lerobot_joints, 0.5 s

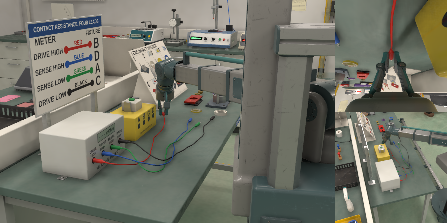R joints -44 87 127 128 -12 -64 29, 661 525 37, 42 14 -90, -31 95 0, 11. Torso joints 603. Base. Camera -887 225 530, 94 17 -30, 18 -98 0
{"j1.pos": -43.7, "j2.pos": 87.4, "j3.pos": 127.0, "j4.pos": 127.8, "j5.pos": -12.2, "j6.pos": -64.1, "j7.pos": 28.9, "grip.pos": 11, "t1.pos": 603.1, "forward.pos": 0.0, "left.pos": 0.0, "turn_left.pos": 0.0}

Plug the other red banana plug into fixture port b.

{"j1.pos": -43.7, "j2.pos": 92.1, "j3.pos": 71.6, "j4.pos": 72.5, "j5.pos": 2.5, "j6.pos": -66.2, "j7.pos": -5.6, "grip.pos": 0, "t1.pos": 603.1, "forward.pos": 0.2, "left.pos": 0.0, "turn_left.pos": 0.0}
